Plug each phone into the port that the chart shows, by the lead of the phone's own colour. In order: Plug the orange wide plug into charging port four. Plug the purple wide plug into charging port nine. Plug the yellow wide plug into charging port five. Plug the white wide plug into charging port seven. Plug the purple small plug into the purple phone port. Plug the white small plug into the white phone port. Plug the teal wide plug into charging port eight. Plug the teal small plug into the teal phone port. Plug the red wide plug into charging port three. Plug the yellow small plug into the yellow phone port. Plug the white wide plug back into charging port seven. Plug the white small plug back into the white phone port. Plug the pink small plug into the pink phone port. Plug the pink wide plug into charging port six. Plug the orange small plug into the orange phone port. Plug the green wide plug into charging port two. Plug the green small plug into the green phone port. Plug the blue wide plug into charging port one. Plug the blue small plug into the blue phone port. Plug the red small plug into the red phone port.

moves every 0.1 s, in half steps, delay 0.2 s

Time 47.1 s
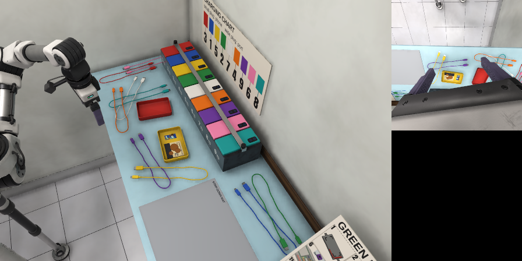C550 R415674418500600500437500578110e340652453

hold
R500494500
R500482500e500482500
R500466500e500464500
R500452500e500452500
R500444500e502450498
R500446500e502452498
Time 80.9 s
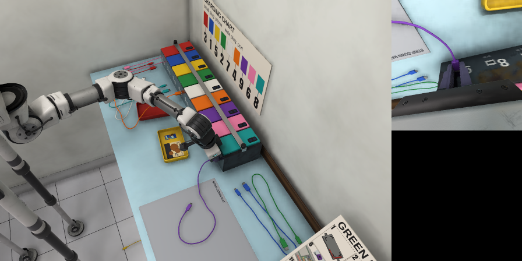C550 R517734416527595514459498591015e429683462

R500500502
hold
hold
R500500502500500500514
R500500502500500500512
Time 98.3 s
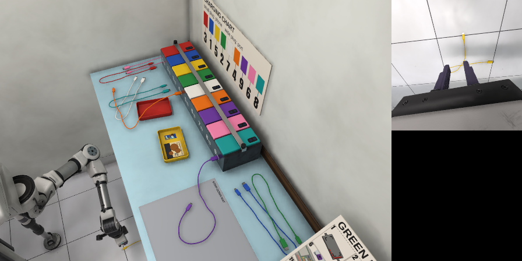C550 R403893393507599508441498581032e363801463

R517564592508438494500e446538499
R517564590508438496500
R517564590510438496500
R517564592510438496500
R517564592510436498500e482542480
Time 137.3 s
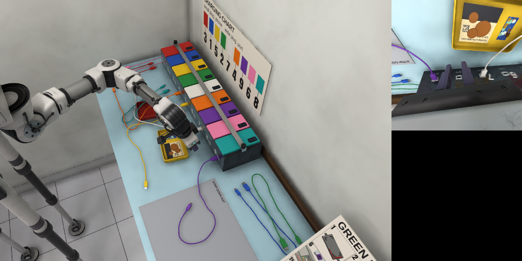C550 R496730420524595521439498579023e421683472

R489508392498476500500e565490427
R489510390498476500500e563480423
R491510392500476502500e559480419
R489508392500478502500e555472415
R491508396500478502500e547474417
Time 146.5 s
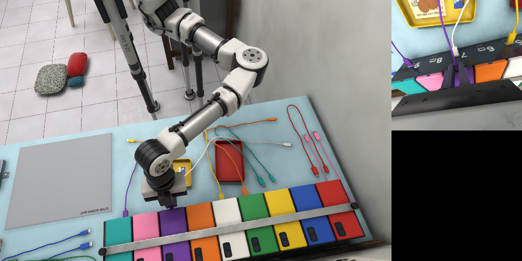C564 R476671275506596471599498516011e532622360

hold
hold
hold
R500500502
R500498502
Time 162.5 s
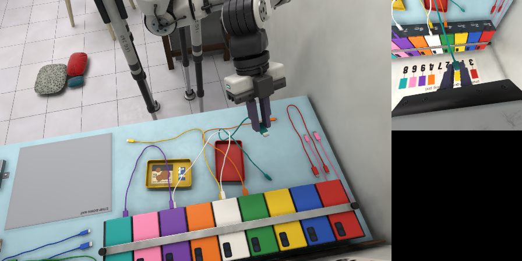C564 R533610309524578442593498536015e554602417

R485442506491506496500
R492472502
R498490500498502500500
hold
hold
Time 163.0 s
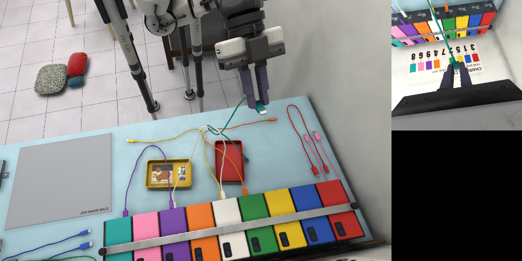C564 R528593310523571433595499531015e552596419

hold
hold
R492484500498502499500
R480466501495502497500
R467444500491504498500
R459428500489506497500e487466489
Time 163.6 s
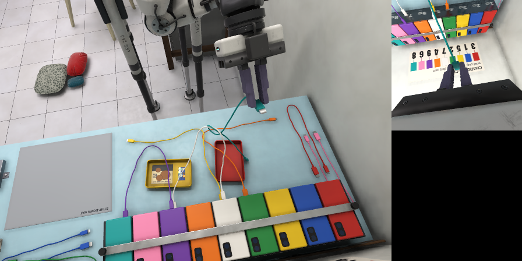C564 R526590310522569432595499530015e552595419

R455418501489508497500e485460489
R453414501489510497500e482460486
R452414499487510497500e482462484
R452416499487508497500e484474469
R452416499487508497500e486482454
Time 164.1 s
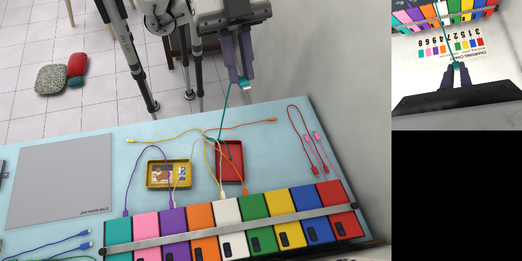C564 R516572310520563425597499524015e549588416

R457422500487508499500
R465438500489506499500
R476454502493504498500e490488476
R488474501496502499500e495498479
hold
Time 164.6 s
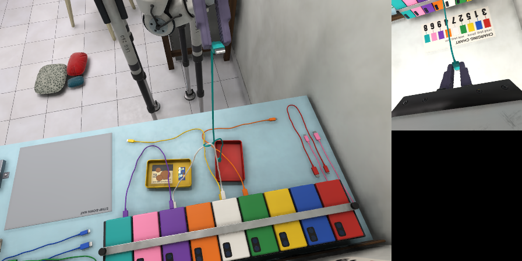C564 R505553310516554417598499518015e545581408

hold
hold
hold
R500500500
hold
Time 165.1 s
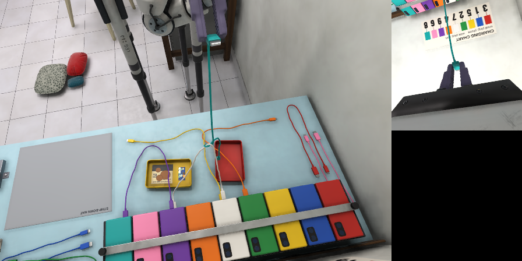C564 R504551310515553417598499517015e544581405

hold
hold
hold
hold
hold
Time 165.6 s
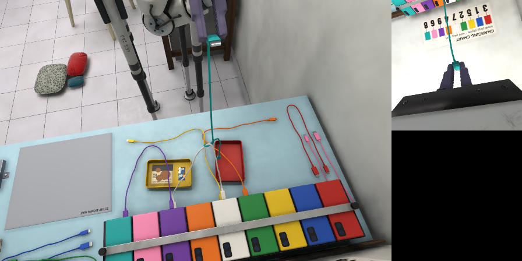C564 R504551310515553417598499517015e544581405

R496512491502500500500
R493528481504500501500
R493542471506500500500
R492548467506500500500
R489550464506500500500
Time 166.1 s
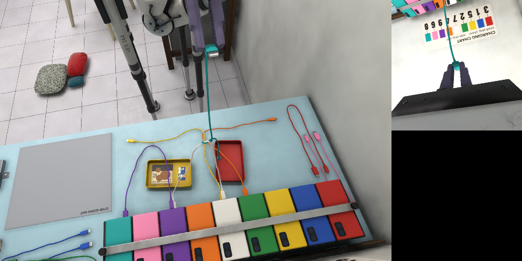C564 R503555308515555418598499518015e544582404

R489552464507500502500e500510482
R489552464506502500500
R491550465506502500500
R493542471506500500500
R492534477
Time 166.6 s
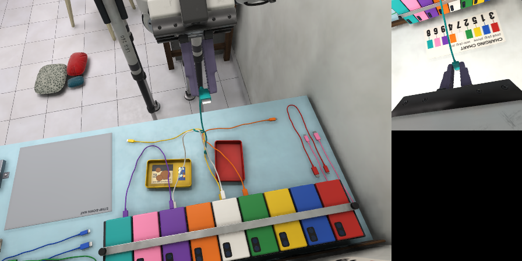C564 R501568298515559421599498517015e545585399

R495518489502500501500
R499506496
hold
R500500500
hold
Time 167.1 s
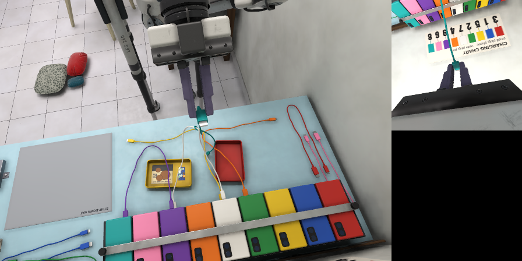C564 R500574294514562423599499517015e544587395

hold
hold
hold
hold
hold
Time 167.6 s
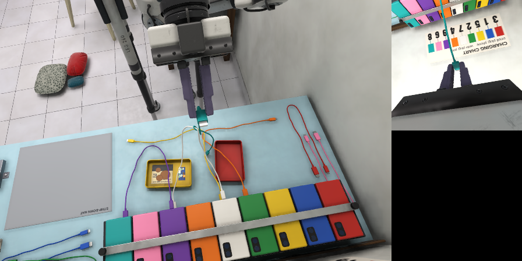C564 R500574294514562423599499517015e544587395

hold
hold
R489488497
R475478492500502500500e485488475
R464470488500504498500e481494457
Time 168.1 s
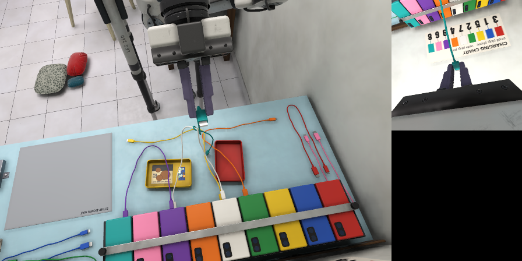C564 R500574294514562423599499517015e544587395

R462474487500506498500e479494458
R460488487500506500500
R460500489500506500500
R462514489500506500500
R465522490500506500500
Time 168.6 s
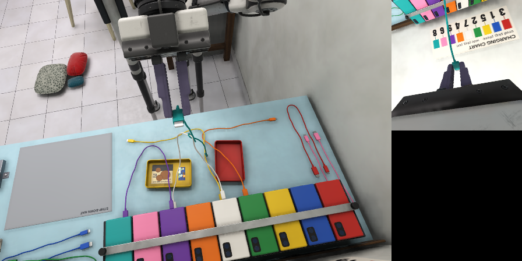C564 R491568291511562422599498513015e540585387

R469524491
R473520492500504502500
R483514496
hold
R500500500
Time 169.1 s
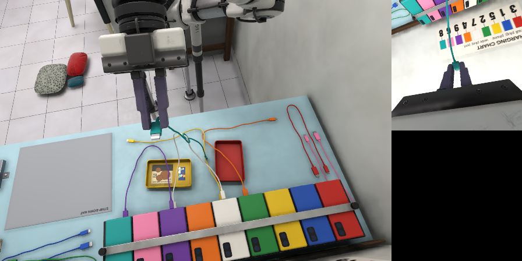C564 R483573289508562422600499509015e538586382

hold
hold
R500484502498500499500
R500466506e492492494
R498450509496500499500e487496483
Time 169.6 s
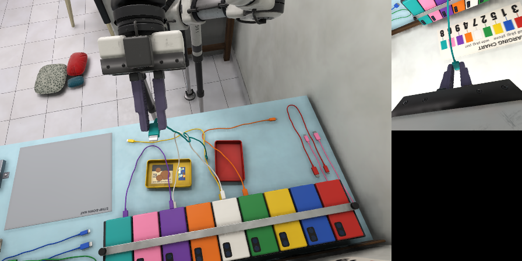C564 R482573289507562422600499508015e538586382

R496446509e485490483
R487452505496502501500
R474464502496504501500
R460486498498506499500
R453504495500506498500
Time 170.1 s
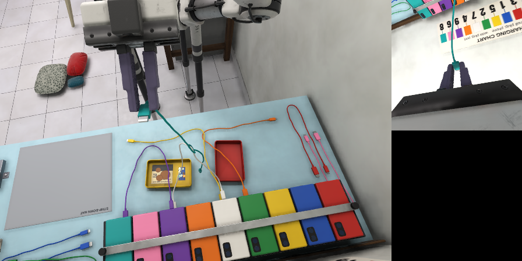C564 R480561291507559420600499507015e535584379

R451516492500508500500
R451516492500508502500
R451516492500508500500e484512469
R451516494500508500500e480520462
R455516495500508500500e483520465
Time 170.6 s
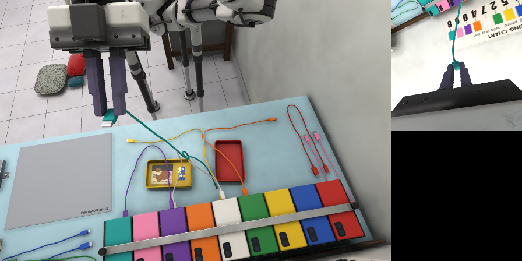C564 R467563289501559419600498501015e530583372

R464512495500506500500e486508477
R479506497
hold
hold
R500500500
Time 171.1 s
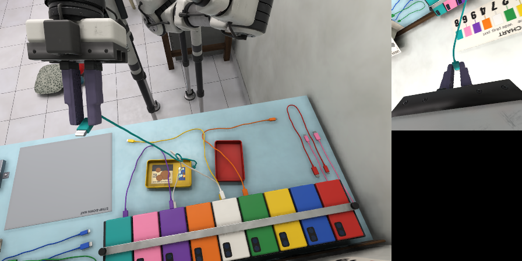C564 R460566288498559419600498497015e527585367

hold
hold
hold
hold
hold
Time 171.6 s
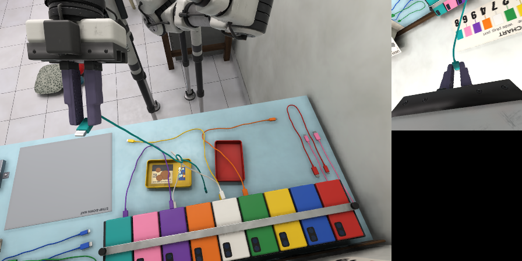C564 R460566288498559419600498496015e527585367

hold
hold
hold
hold
hold
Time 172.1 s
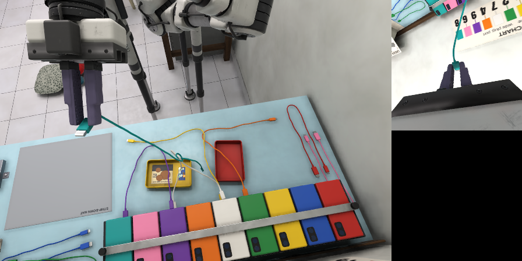C564 R460566288498559419600498496015e527585367

hold
hold
hold
hold
hold
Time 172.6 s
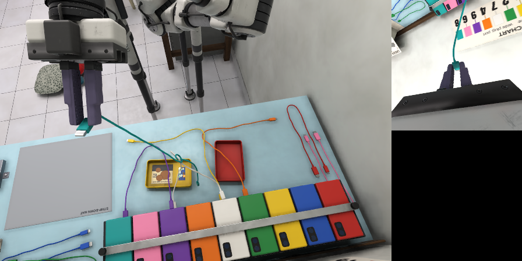C564 R460566288498559419600498496015e527585367

hold
hold
hold
hold
hold
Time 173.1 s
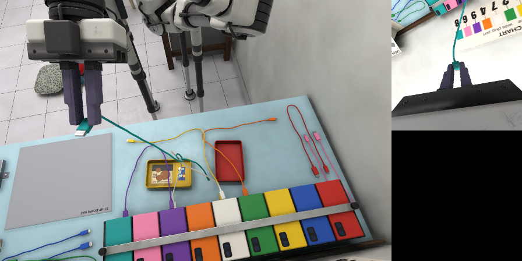C564 R460566288498559419600498496015e527585367

hold
hold
hold
hold
hold
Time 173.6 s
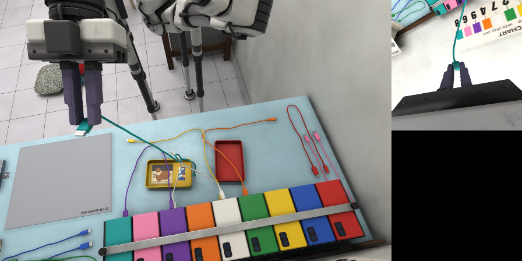C564 R460566288498559419600498496015e527585367

hold
hold
hold
hold
hold
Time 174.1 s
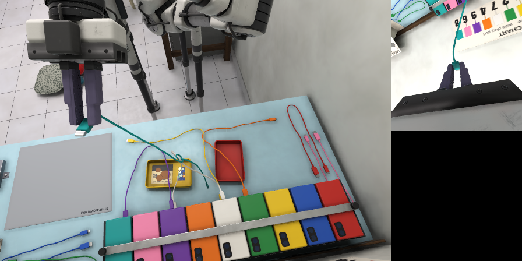C564 R460566288498559419600498496015e527585367

hold
hold
hold
hold
hold
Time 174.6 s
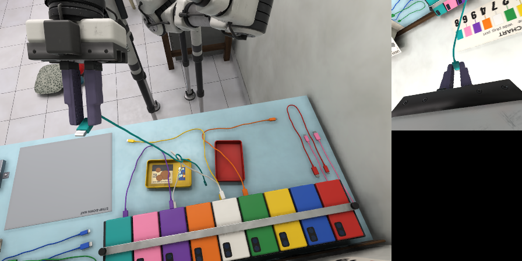C564 R460566288498559419600498496015e527585367

hold
hold
hold
hold
hold
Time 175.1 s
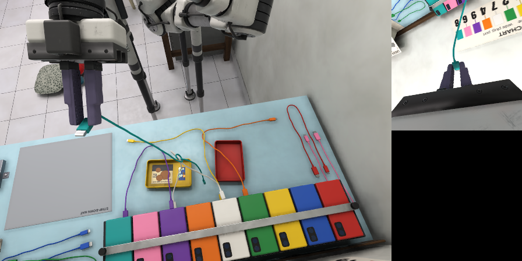C564 R460566288498559419600498496015e527585367

hold
hold
hold
hold
hold
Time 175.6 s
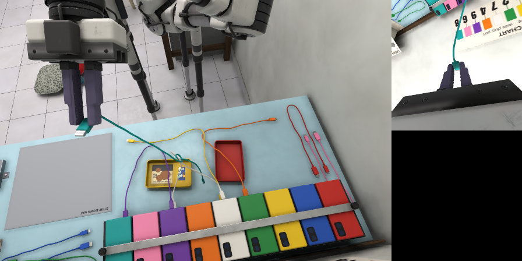C564 R460566288498559419600498496015e527585367

hold
hold
hold
hold
hold
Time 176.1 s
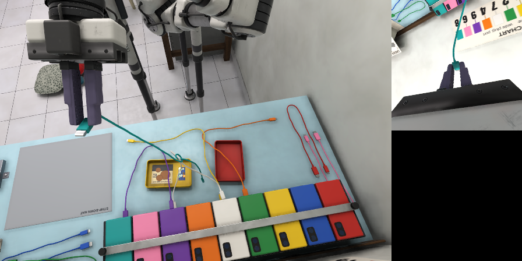C564 R460566288498559419600498496015e527585367

hold
hold
hold
hold
hold
hold
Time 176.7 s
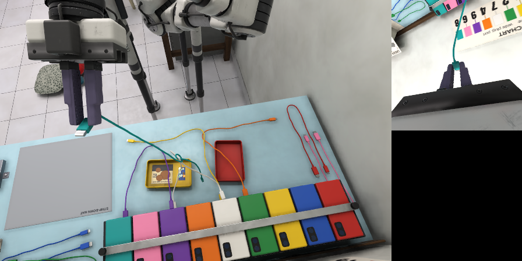C564 R460566288498559419600498496015e527585367

hold
hold
hold
hold
hold
hold
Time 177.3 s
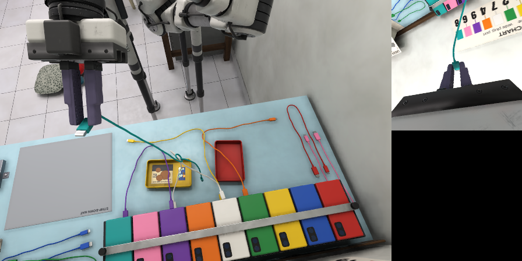C564 R460566288498559419600498496015e527585367

R506512499
R512526497502498501500
R515536494504498501500
R517538494504498499500
R517540496504498499500
R517540496504498499500
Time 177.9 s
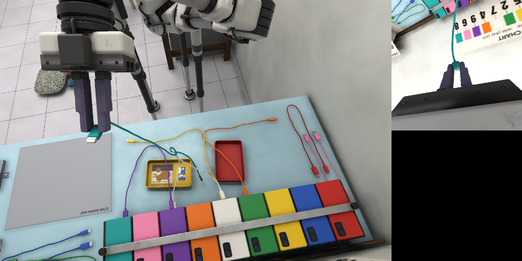C564 R462571287499560420600499497015e529588367

R515540494506498500500e514518507
R515538494
R516534496504498499500
R514530497504498499500
R508518498
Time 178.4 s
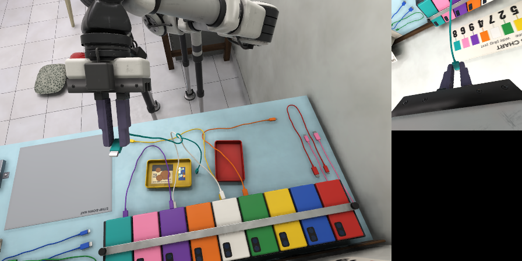C564 R467582285500563423600498499015e533595368

hold
hold
R500500500
hold
hold
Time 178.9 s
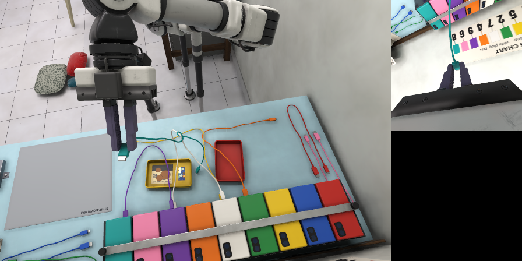C564 R468585285501564423600498500015e534596368

hold
hold
hold
hold
R509502518
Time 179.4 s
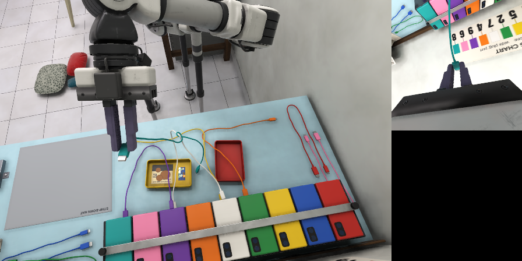C564 R468585285501564423600498500015e534596368

R520504540
R532504562
R535506574502500501500e536514547
R536506578504500501500e538514552
R538508579
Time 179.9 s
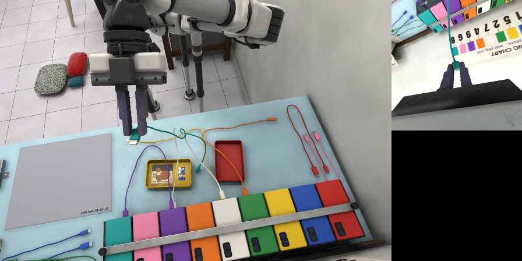C564 R472585294501564423600498500015e538598373

R538508579504500499500
R538510577e535512567
R536518578504500499500e535504584
R533526576504500499500e532514581
R528536569506500500500e525530560
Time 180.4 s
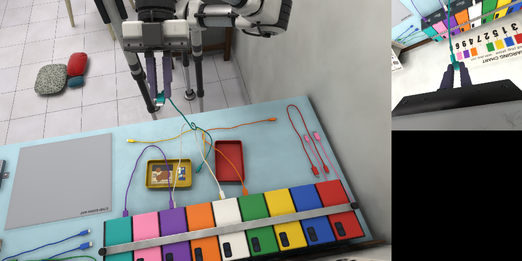C564 R482588314501566425600498500015e547602387

R522546563508500500500e522526563
R515554554508500500500e520520571
R511558551508500500500e516524564
R507564546508500500500e513540542
R506566542508500500500e511546534
